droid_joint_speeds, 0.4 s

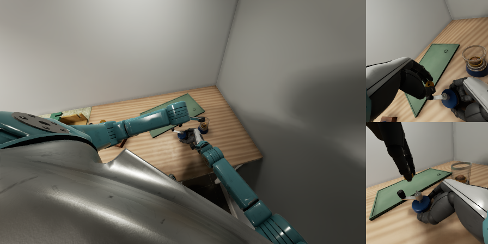R joints 26 -2 -63 69 16 -19 71, 388 204 16, -14 80 -58, 98 17 0, 21, tips 14 21 124, 14 69 125, 6 45 63. L joints 23 34 -42 124 1 -110 82, 403 235 106, 1 0 -100, -76 -65 0, 15, tips 16 -32 124, 24 -60 125, 6 -63 125. Torso joints 418. Base. Head 30 54. Camera 98 37 606, 51 30 -81, 51 -86 0

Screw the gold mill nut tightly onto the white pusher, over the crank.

[0.00, 0.00, 0.00, -0.01, 0.00, 0.00, 0.00, 0.94, 0.000, 0.000, 0.000, 0.000, 0.000, 0.000, 0.000, 0.000, 0.000, -0.41, -0.57, 0.33, -0.04, -0.70, -0.07, -0.41, 1.00, -0.002, 0.009, 0.003, 0.000, -0.003, 0.000, 0.000, 0.000, 0.000, 0.000, 0.000, 0.000, 0.000, 0.00, 0.00]
